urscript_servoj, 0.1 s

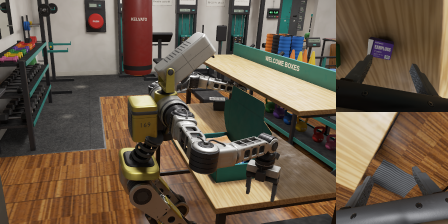R joints 83 97 -88 120 -92 86 -21, 305 -424 80, 0 0 -100, 70 -71 0, 80. L joints 94 39 -102 67 92 -82 90, 565 297 76, 4 7 -100, -88 47 0, 77. Torso joints 314. Base. Camera -286 -1321 750, 23 91 -33, 97 -24 2
servoj([1.4506, 1.6936, -1.5294, 2.1017, -1.5985, 1.4975, -0.3724]) # right
rq_move(68) # right
servoj([1.6385, 0.6798, -1.7829, 1.1664, 1.6020, -1.4370, 1.5667]) # left
rq_move(76) # left
set_torso([0.314])
set_base([0.000, 0.000, 0.0000])

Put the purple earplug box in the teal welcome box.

servoj([1.4511, 1.6939, -1.5287, 2.1024, -1.5975, 1.4983, -0.3722]) # right
servoj([1.6208, 0.5914, -1.7687, 1.0556, 1.6043, -1.4393, 1.5440]) # left
set_base([0.000, 0.000, -0.0005])
